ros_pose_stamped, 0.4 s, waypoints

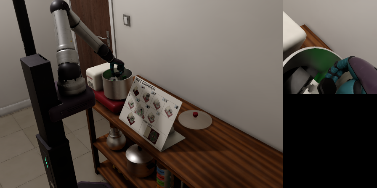R 478 207 232, 0 -1 -100, 99 12 0, 36, tips 14 23 124, 24 74 125, 6 73 125, -10 42 56, -22 42 51. Base. Camera -463 -1246 1054, 54 68 -50, 78 -63 -3
pose: {position: {x: 0.4783, y: 0.2073, z: 0.2321}, orientation: {x: 0.665, y: 0.747, z: -0.002, w: 0.003}}
gripper: {position: 0.0357}
thumb: {thumb_x: 0.0144, thumb_y: 0.0227, thumb_z: 0.1240}
index: {index_x: 0.0235, index_y: 0.0739, index_z: 0.1255}
middle: {middle_x: 0.0060, middle_y: 0.0730, middle_z: 0.1253}
ring: {ring_x: -0.0103, ring_y: 0.0424, ring_z: 0.0559}
little: {little_x: -0.0219, little_y: 0.0416, little_z: 0.0509}
base: {forward: 0.0000, left: 0.0000, turn_left: 0.000}

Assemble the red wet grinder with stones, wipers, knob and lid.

pose: {position: {x: 0.4767, y: 0.2108, z: 0.2325}, orientation: {x: 0.947, y: 0.321, z: -0.005, w: 0.006}}
gripper: {position: 0.0207}
thumb: {thumb_x: 0.0175, thumb_y: 0.0397, thumb_z: 0.1200}
index: {index_x: 0.0225, index_y: 0.0639, index_z: 0.1234}
middle: {middle_x: 0.0061, middle_y: 0.0645, middle_z: 0.1227}
ring: {ring_x: -0.0105, ring_y: 0.0432, ring_z: 0.0557}
little: {little_x: -0.0215, little_y: 0.0414, little_z: 0.0510}
base: {forward: -0.0001, left: -0.0001, turn_left: 0.000}
